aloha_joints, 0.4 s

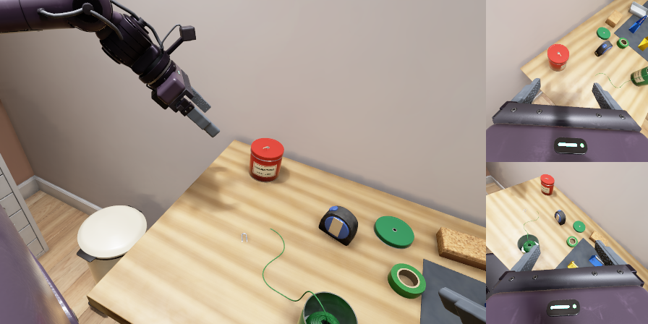R joints -27 68 48 139 -68 1 -116, 433 -256 269, 61 44 -66, 76 -56 33, 110. L joints 69 72 -68 104 -52 7 -98, 568 244 192, 46 -50 -74, -66 -74 9, 104. Torso joints 742. Base. Camera 126 -124 540, 66 41 -63, 57 -82 7
[1.200, 1.258, -1.187, 1.814, -0.913, 0.121, -1.719, 0.95, -0.478, 1.185, 0.839, 2.420, -1.187, 0.018, -2.028, 1.00, 0.742, 0.000, 0.000, 0.000]

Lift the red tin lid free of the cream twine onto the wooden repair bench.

[1.363, 0.812, -1.271, 1.527, -1.172, -0.252, -1.319, 0.95, -0.479, 1.181, 0.842, 2.422, -1.189, 0.019, -2.030, 1.00, 0.742, 0.000, 0.000, 0.000]
